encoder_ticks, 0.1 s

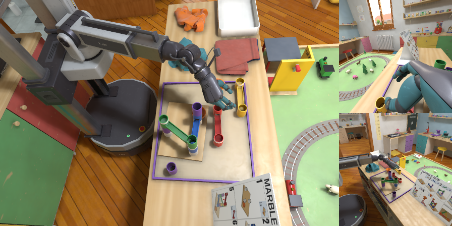R joints 26 94 111 -25 -45 88, 727 -370 924, 68 0 -73, 1 -100 0, 51, tips 15 15 122, 23 80 123, 6 80 123, -9 31 78, -18 32 70. Torso joints 515. Base. Camera 607 -832 1662, -13 48 -87, 99 3 -14
2345,3120,111,1762,1541,3055,51,15,15,122,23,80,123,6,80,123,-9,31,78,-18,32,70,515,0,0,2048

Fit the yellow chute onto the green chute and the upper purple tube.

2351,3079,131,1843,1612,2953,51,16,14,122,23,80,123,6,81,123,-9,31,77,-17,32,71,515,0,0,2048
